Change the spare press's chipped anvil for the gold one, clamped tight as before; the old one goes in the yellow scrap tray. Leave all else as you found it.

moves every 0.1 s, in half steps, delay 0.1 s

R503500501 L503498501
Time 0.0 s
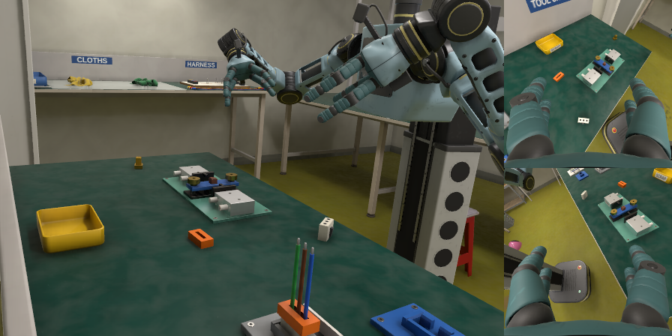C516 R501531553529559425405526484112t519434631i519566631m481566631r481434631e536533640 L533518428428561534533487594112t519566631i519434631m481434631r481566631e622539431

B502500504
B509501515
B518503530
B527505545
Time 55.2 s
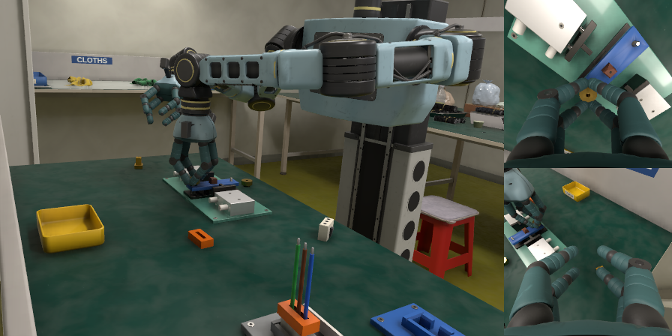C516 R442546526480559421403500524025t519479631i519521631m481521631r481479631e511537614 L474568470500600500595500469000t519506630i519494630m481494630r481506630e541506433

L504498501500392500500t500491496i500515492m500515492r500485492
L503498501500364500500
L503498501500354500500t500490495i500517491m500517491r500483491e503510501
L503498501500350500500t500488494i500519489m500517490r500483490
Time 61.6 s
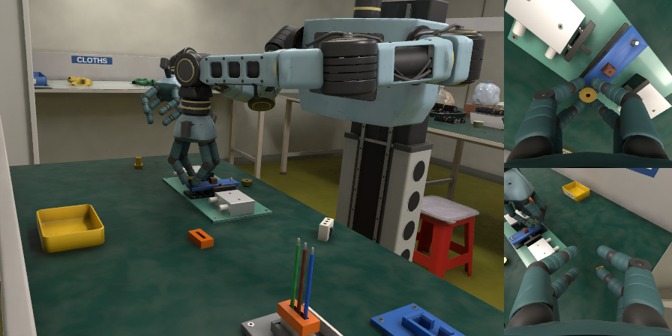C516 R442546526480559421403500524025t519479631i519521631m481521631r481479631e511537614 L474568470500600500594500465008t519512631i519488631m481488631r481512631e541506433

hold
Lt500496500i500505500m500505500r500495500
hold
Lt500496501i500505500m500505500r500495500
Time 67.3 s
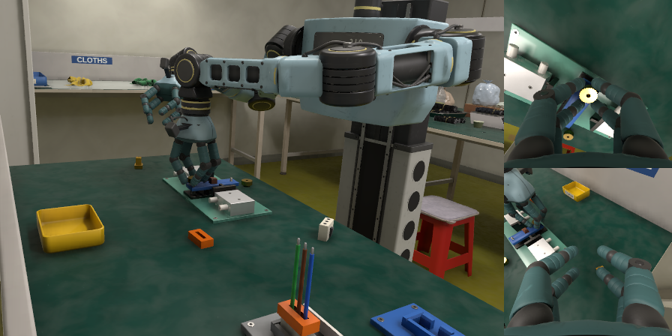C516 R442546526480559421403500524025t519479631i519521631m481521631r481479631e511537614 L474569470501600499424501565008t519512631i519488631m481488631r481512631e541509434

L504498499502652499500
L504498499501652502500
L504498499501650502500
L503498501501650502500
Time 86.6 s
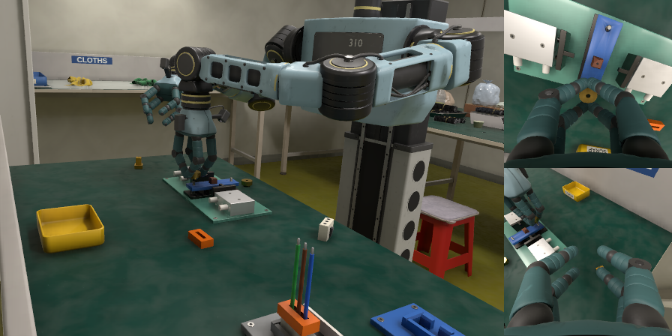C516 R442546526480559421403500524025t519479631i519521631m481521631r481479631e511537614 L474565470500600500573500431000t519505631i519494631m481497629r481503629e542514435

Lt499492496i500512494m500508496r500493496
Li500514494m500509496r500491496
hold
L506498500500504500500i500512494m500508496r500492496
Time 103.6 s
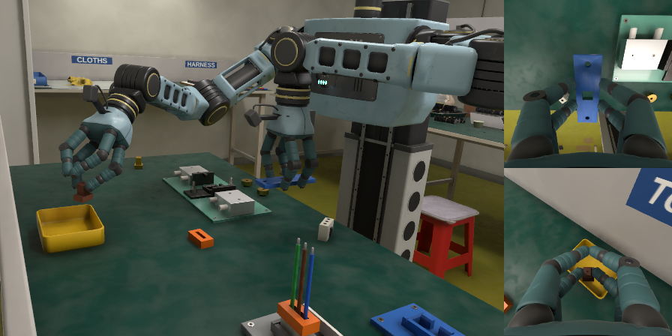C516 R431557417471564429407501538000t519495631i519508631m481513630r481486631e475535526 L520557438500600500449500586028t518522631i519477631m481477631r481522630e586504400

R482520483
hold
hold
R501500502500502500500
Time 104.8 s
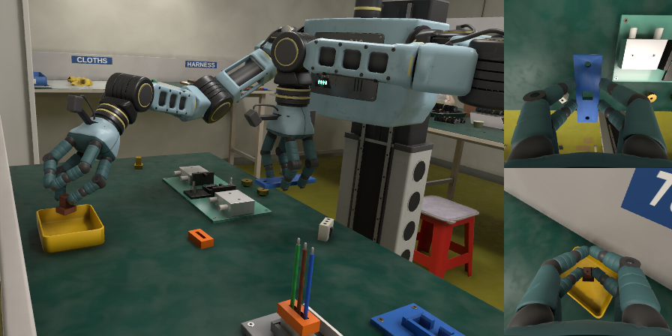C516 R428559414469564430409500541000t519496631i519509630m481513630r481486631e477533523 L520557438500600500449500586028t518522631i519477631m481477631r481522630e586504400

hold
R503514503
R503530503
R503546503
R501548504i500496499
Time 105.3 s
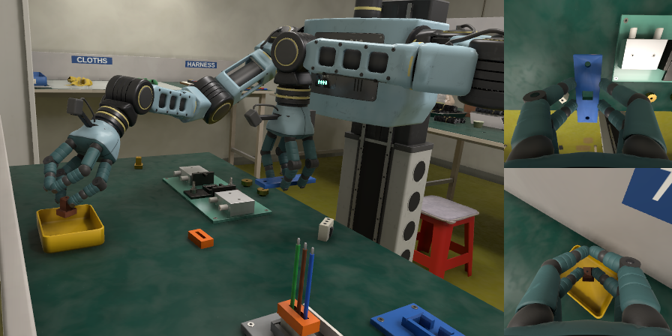C516 R428562414469564430409500541000t519496631i519509630m481513630r481486631e477535523 L520557439500600500449500586028t518522631i519477631m481477631r481522630e586504400

R501540504
R501528504
R501514504
hold
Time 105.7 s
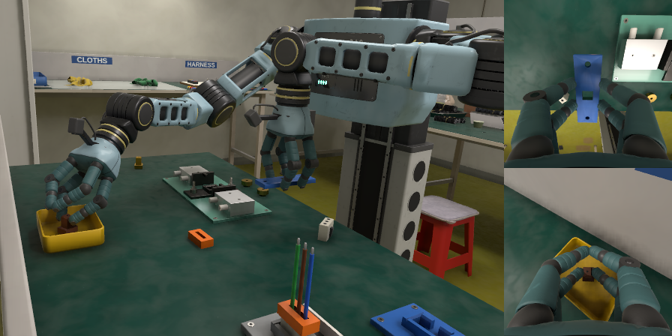C516 R428569415469564430409500541000t519495631i519509631m481513631r481487631e479536523 L520557439500600500449500586028t518522631i519477631m481477631r481522630e586504400

Rm500495499
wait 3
Rt500500499i500498499m500496499r500504499
Rt500493500i500504500m500501499r500499500
Rt500485501i500511501m500506500r500495501
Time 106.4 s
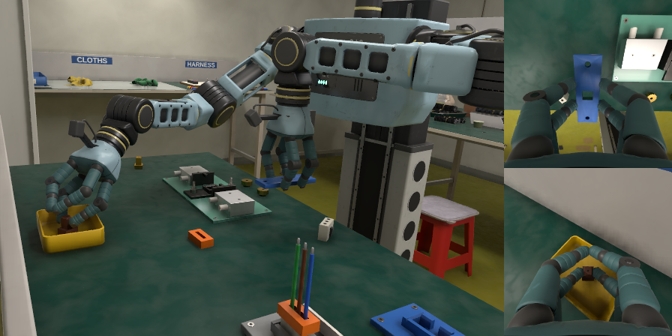C516 R428570415469564430409500541000t519495630i519509631m481513631r481486631e479536523 L520557439500600500449500586028t518522631i519477631m481477631r481522630e586504400

Rt500484500i500513500m500507500r500493500
Rt500490500i500510500r500494500
Ri500505500
hold
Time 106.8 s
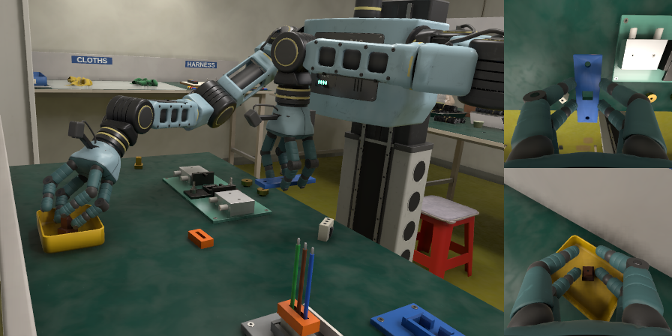C516 R428570415469564430409500541025t519479631i519521631m481520631r481480631e479536523 L520557438500600500449500586028t518522631i519477631m481477631r481522630e586504400

hold
R501486502e492488500
R501466502t500501500i500499500
R502444512500498500500
R504430526500496500500
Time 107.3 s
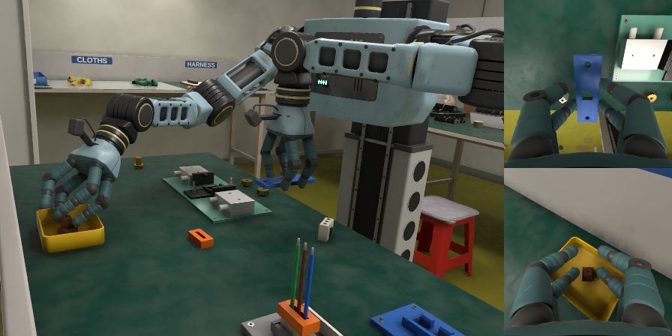C516 R428567415468564430409500541026t519479631i519521631m481520631r481479631e477535524 L520557438500600500449500586028t518522631i519477631m481477631r481522630e586504400

R503436556498490501500
R503458589498486501500
R503482618500480500500 Lt500486496
R504496633500478500500
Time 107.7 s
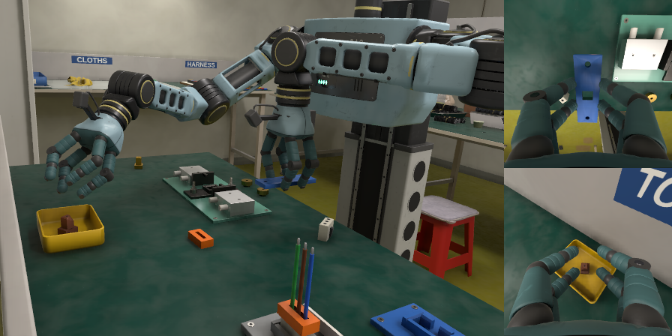C516 R428557427473563427406500535025t519480631i519520631m481520631r481479631e472538537 L520557438500600500449500586028t518522631i519477631m481477631r481522630e586504400

R502500635500476500500
R504502635499476498500
R504502635499476498500
R504502635499476498500e497488626
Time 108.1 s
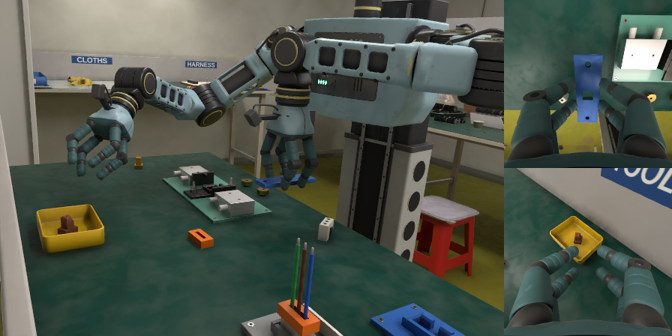C516 R429557450483563424402500522025t519480631i519520631m481521631r481479631e471542559 L519557439500600500449500586028t518522631i519478631m481477631r481522630e586504400

R504502635500476500500
R504500635500476500500
R504502635500476500500
R504500635500476500500
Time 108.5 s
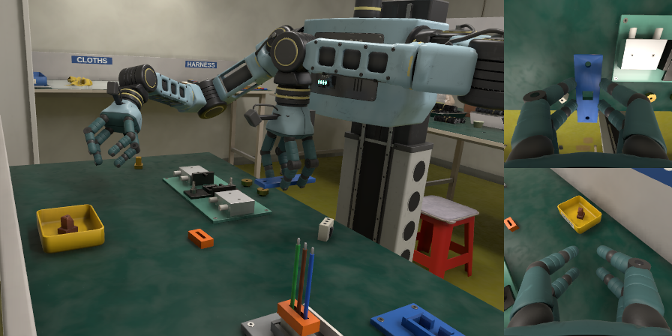C516 R430558473493563422400500509025t519480631i519520631m481521631r481479631e472537580 L519557439500600500449500586028t518522631i519478631m481477631r481522630e586504400

R504502633499478498500
R504500633499478498500
R504500633500476500500
R504500633500476500500
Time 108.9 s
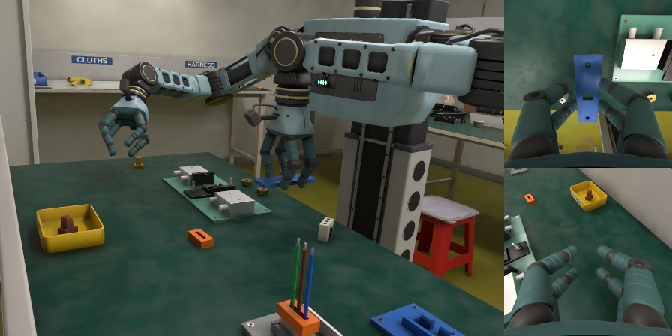C516 R431558492502562422400500498025t519480631i519520631m481521631r481479631e477529598 L519557439500600500449500586028t518522631i519478631m481477631r481522630e586504400

R505500632500476500500
R505502630500478500500
R507508609500482500500
R504522572500488500500
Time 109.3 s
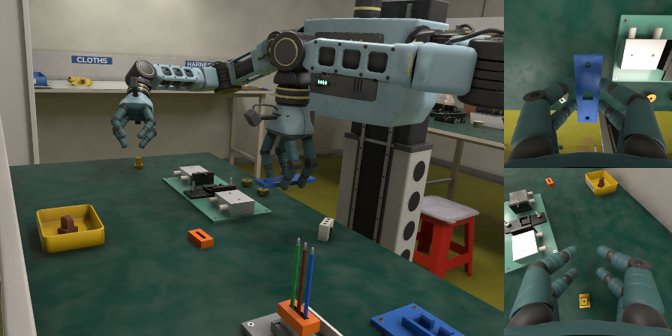C516 R431559514512562422401500485025t519480631i519520631m481521631r481479631e485526607 L519557439500600500449500586028t518522631i519478631m481477631r481522630e586504400

R503526537
R502522514502496499500
R502512506
hold
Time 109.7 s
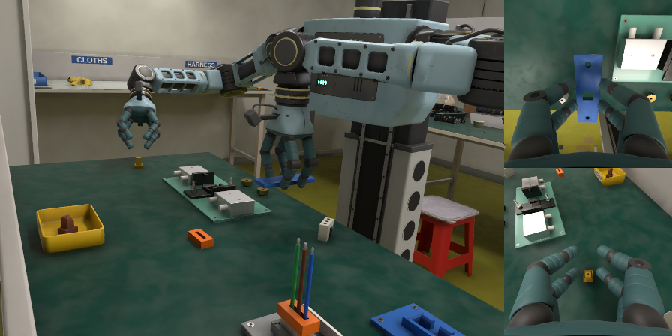C516 R431562521515562423402500480025t519480631i519520631m481521631r481479631e486527607 L519557439500600500449500586028t518522631i519478631m481478631r481522630e586504400

hold
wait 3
R504500499
hold
hold
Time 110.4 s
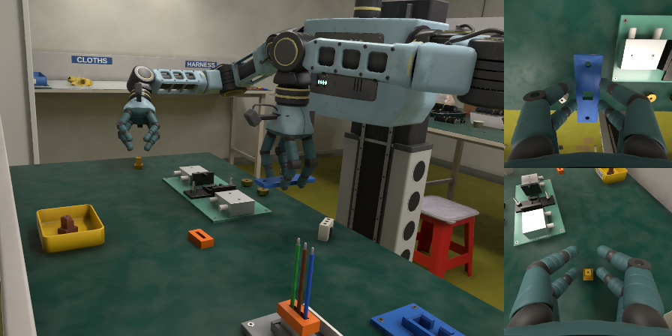C516 R432563521516562423402500480025t519480631i519520631m481521631r481479631e486527607 L519557439500600500449500586028t518522631i519478631m481478631r481522630e586504400

R504498499
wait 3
R503516497
R504532492
R504540492
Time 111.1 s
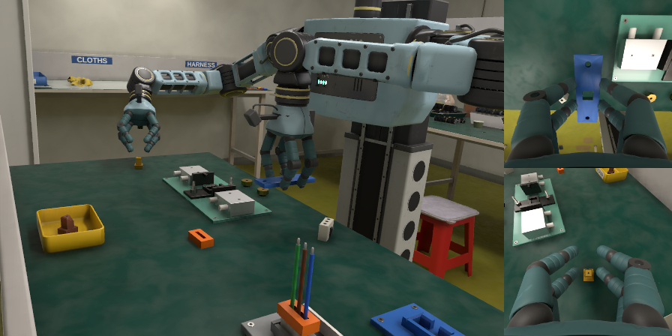C516 R432566521516562423402500480025t519480631i519520631m481521631r481479631e486528607 L519557439500600500449500586028t518522631i519478631m481478631r481522630e586504400

R503534497
R504522501
hold
hold
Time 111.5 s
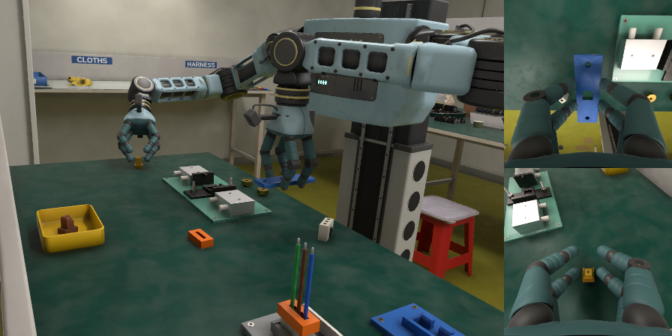C516 R432570520516562423402500480025t519480631i519520631m481521631r481479631e486530606 L519557439500600500449500586028t518522631i519478631m481478631r481522630e586504400

R502500499
hold
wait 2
Rt500504500i500495500m500495500r500505500
hold
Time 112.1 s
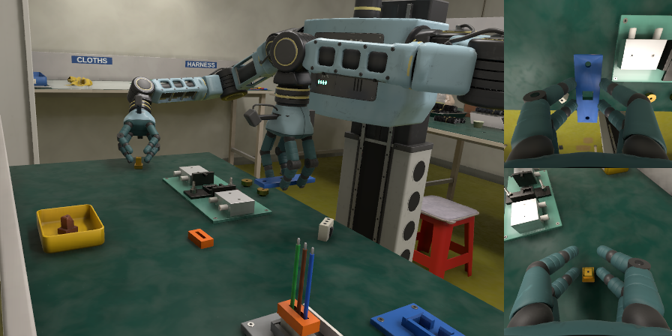C516 R432571520516562423402500480024t519480631i519520631m481520631r481479631e486530606 L519557439500600500449500586028t518522631i519478631m481478631r481522630e586504400

Rt500504500i500495500m500495500
Rt500504500i500495500m500495500r500505500
Rt500504500i500495500m500495500r500505500
Rt500504500i500495500m500495500r500505500
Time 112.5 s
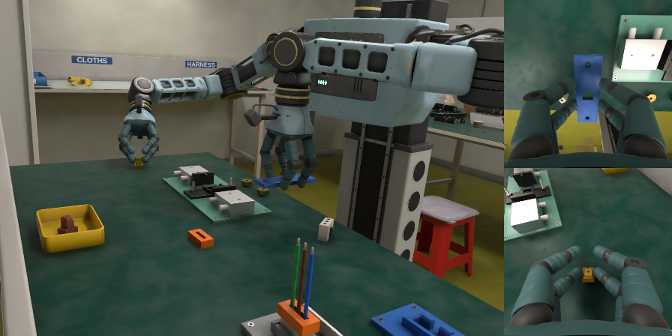C516 R432571520516562423402500480011t519486631i519513631m481514631r481486631e486530606 L519557439500600500449500586028t518522631i519478631m481478631r481522630e586504400

Rt500504500i500495500m500500499r500500501
Rt500504500i500495500m500500499r500500499
Rt500504500i500495500r500500499
Rt500504500i500495500
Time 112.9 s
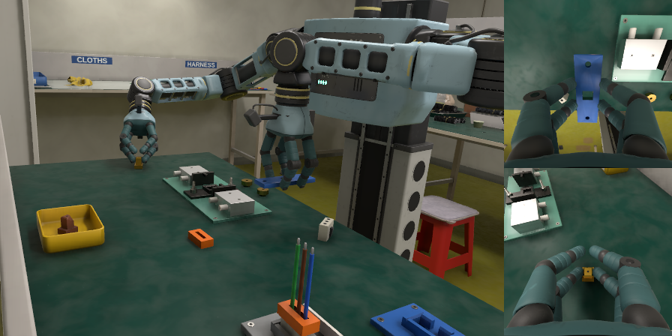C516 R432571520516562423402500480002t519490631i519508631m481514631r481486631e486530606 L519557439500600500449500586028t518522631i519478631m481478631r481522630e586504400

Rt500504500m500500501
Rt500501499i500498499m500498499r500502499
Rt500505497i500491495m500490496r500510496
Rt500502498i500495497m500495498r500505498
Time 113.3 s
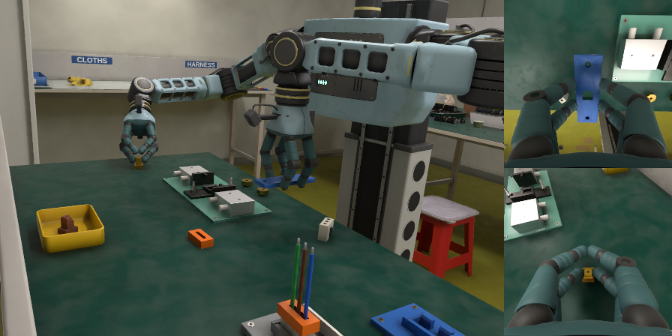C516 R432571520516562423402500480000t519492631i519506631m481514631r481486631e486530606 L519557439500600500449500586028t518522631i519478631m481478631r481522630e586504400

R503492501t500502499i500496498r500504499
R503484501
R504470501
R504458499
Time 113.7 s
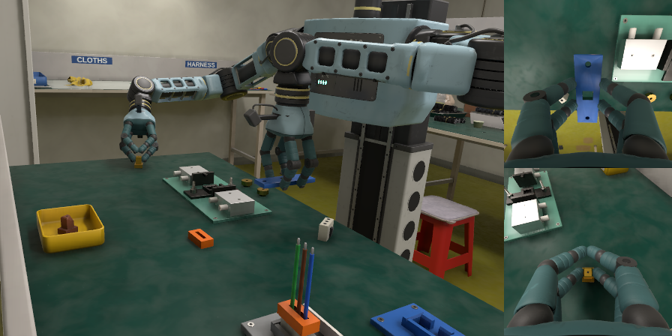C516 R432569520516562423402500480000t519492630i519505630m481513631r481486631e486529606 L519557439500600500449500586028t518522631i519478631m481478631r481522630e586504400

R502452499
R503456501
R503466501
R504480501
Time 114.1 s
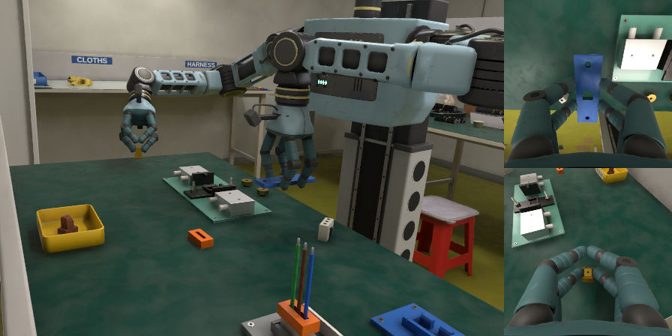C516 R432562520516563424402500480000t519492630i519505630m481513631r481486631e486527607 L519557439500600500449500586028t518522631i519478631m481478631r481522630e586504400

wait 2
Rt500501500i500497499
hold
R506496498
R517486488500498500500t500502499i500496498
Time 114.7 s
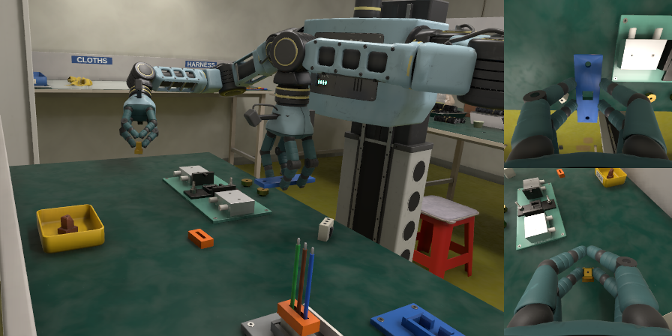C516 R432561520516562423402500480000t519492631i519505631m481513631r481486631e486527607 L519557439500600500449500586028t518522631i519478631m481478631r481522630e586504400

R533474473500494500500
R558468451500490500500
R579468431498486501500
R595478420498484501500e483486493
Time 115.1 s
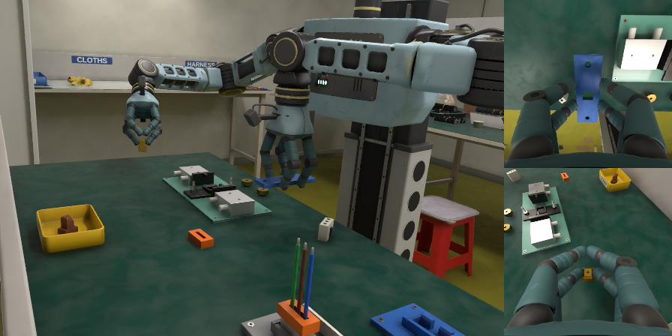C516 R438557515519563424403500477000t519492630i519505630m481513631r481486631e485526607 L519557439500600500449500586028t518522631i519478631m481478631r481522630e586504400

R603488414498482501500e477486486
R607496412500480500500e471490480
R607496412500480500500e468506466
R607498412500480500500
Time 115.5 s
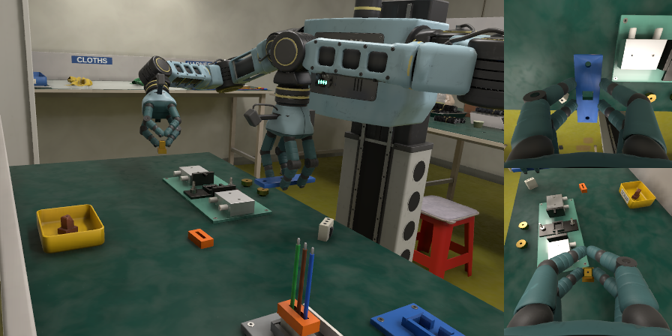C516 R455555500526563427406500466000t519492630i519505630m481513631r481486631e481524604 L519557439500600500449500586028t518522631i519478631m481478631r481522630e586504400

R606496410497480499500
R606496410497482499500i500497499
R604498411498482501500
R593512421498484501500
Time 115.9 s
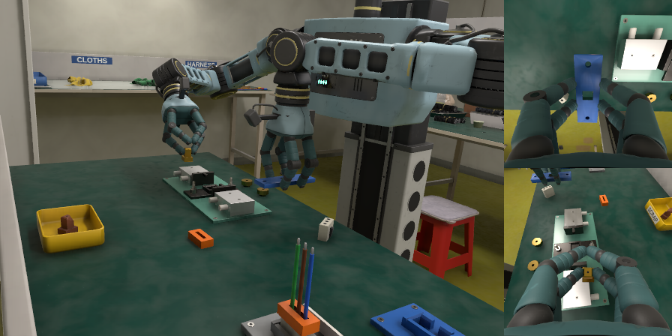C516 R473555485534562430410500456000t519492630i519505631m481513631r481486631e477532594 L519557439500600500449500586028t518522631i519478631m481478631r481522630e586504400

R577524436498486501500
R548536460
R526538482
R509530495500498500500
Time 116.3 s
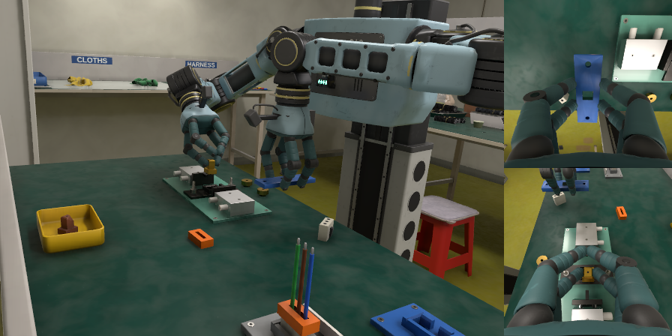C516 R484560474539562432414500450000t519492630i519505631m481513631r481486631e477540586 L519557439500600500449500586028t518522631i519478631m481478631r481522630e586504400

R504518501
R503508501
hold
hold
